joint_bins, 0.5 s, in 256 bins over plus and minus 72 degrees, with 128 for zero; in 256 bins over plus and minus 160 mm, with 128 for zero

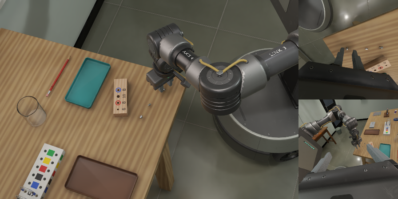R joints 81 58 -35 119 -63 37 -82, 442 -188 415, 7 91 -40, 99 -11 -8, 110. L joints 96 18 -106 98 -71 2 100, 527 116 54, 4 -7 -100, 94 34 1, 25. Torso joints 678. Camera 657 813 1378, -4 -45 -89, -95 29 -10

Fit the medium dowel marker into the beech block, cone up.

129 128 128 128 128 128 128 255 129 127 126 127 129 131 129 59 126
